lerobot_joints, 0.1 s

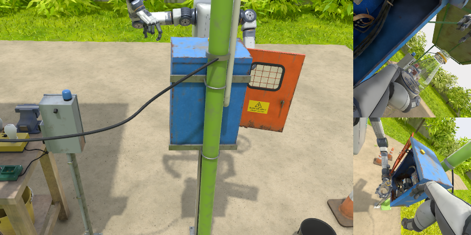R joints -27 81 69 99 121 -107 -42, 290 -371 1499, 2 1 -100, 50 87 2, 59, tips 15 10 124, 24 84 126, 6 85 125, -10 40 66, -21 39 60. L joints 32 6 -90 65 9 34 109, 262 -239 1214, -56 -83 1, -82 55 -14, 22, tips 15 -22 123, 21 -66 124, 5 -53 124, -12 -56 120, -27 -88 109. Torso joints 938. Camera 1777 -324 2029, -82 5 -57, 4 100 3
{"right_j1.pos": -26.6, "right_j2.pos": 81.2, "right_j3.pos": 69.4, "right_j4.pos": 98.9, "right_j5.pos": 121.0, "right_j6.pos": -107.4, "right_j7.pos": -41.6, "right_grip.pos": 62, "right_thumb_x.pos": 15.3, "right_thumb_y.pos": 10.3, "right_thumb_z.pos": 124.4, "right_index_x.pos": 23.7, "right_index_y.pos": 84.2, "right_index_z.pos": 125.8, "right_middle_x.pos": 6.0, "right_middle_y.pos": 84.8, "right_middle_z.pos": 125.4, "right_ring_x.pos": -9.8, "right_ring_y.pos": 39.9, "right_ring_z.pos": 65.9, "right_little_x.pos": -21.1, "right_little_y.pos": 38.8, "right_little_z.pos": 59.6, "left_j1.pos": 32.2, "left_j2.pos": 5.7, "left_j3.pos": -89.6, "left_j4.pos": 64.9, "left_j5.pos": 8.7, "left_j6.pos": 34.2, "left_j7.pos": 108.7, "left_grip.pos": 23, "left_thumb_x.pos": 15.0, "left_thumb_y.pos": -22.0, "left_thumb_z.pos": 123.5, "left_index_x.pos": 20.8, "left_index_y.pos": -65.8, "left_index_z.pos": 123.9, "left_middle_x.pos": 4.5, "left_middle_y.pos": -53.1, "left_middle_z.pos": 124.5, "left_ring_x.pos": -12.0, "left_ring_y.pos": -55.7, "left_ring_z.pos": 120.0, "left_little_x.pos": -27.3, "left_little_y.pos": -88.1, "left_little_z.pos": 109.3, "t1.pos": 938.0}

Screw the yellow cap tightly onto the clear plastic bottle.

{"right_j1.pos": -23.1, "right_j2.pos": 88.4, "right_j3.pos": 71.4, "right_j4.pos": 94.1, "right_j5.pos": 124.8, "right_j6.pos": -110.0, "right_j7.pos": -35.5, "right_grip.pos": 58, "right_thumb_x.pos": 15.3, "right_thumb_y.pos": 13.9, "right_thumb_z.pos": 124.4, "right_index_x.pos": 23.3, "right_index_y.pos": 85.6, "right_index_z.pos": 125.8, "right_middle_x.pos": 6.1, "right_middle_y.pos": 85.2, "right_middle_z.pos": 124.9, "right_ring_x.pos": -9.8, "right_ring_y.pos": 39.8, "right_ring_z.pos": 65.9, "right_little_x.pos": -20.8, "right_little_y.pos": 38.7, "right_little_z.pos": 59.6, "left_j1.pos": 32.2, "left_j2.pos": 5.8, "left_j3.pos": -89.6, "left_j4.pos": 65.1, "left_j5.pos": 8.7, "left_j6.pos": 34.1, "left_j7.pos": 108.7, "left_grip.pos": 8, "left_thumb_x.pos": 15.5, "left_thumb_y.pos": -29.8, "left_thumb_z.pos": 122.3, "left_index_x.pos": 20.8, "left_index_y.pos": -63.5, "left_index_z.pos": 123.3, "left_middle_x.pos": 4.7, "left_middle_y.pos": -51.7, "left_middle_z.pos": 124.2, "left_ring_x.pos": -11.7, "left_ring_y.pos": -54.5, "left_ring_z.pos": 120.3, "left_little_x.pos": -27.2, "left_little_y.pos": -88.4, "left_little_z.pos": 109.4, "t1.pos": 938.0}
